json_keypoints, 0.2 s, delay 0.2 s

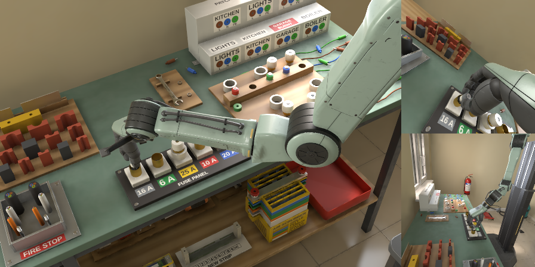R 522 368 92, 0 0 -100, 100 -1 0, 13, tips 19 39 148, 31 71 150, 8 72 150, -13 52 67. Base. Camera -283 536 975, 64 -29 -71, -47 -88 -6
{"arm": {"points": [521.4, 368.4, 211.7, 505.0, 367.9, 91.7, 538.5, 367.7, 91.8], "thumb": [19.4, 38.5, 148.2], "index": [30.5, 70.6, 149.7], "middle": [8.0, 71.6, 149.9], "ring": [-13.4, 51.9, 67.1]}, "base": [0.0, 0.0, 0.000]}

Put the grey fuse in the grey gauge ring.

{"arm": {"points": [521.4, 368.8, 195.4, 511.7, 368.4, 75.3, 531.7, 368.3, 75.4], "thumb": [20.3, 48.0, 146.0], "index": [29.7, 66.1, 148.7], "middle": [7.8, 66.7, 147.9], "ring": [-13.7, 51.3, 67.2]}}
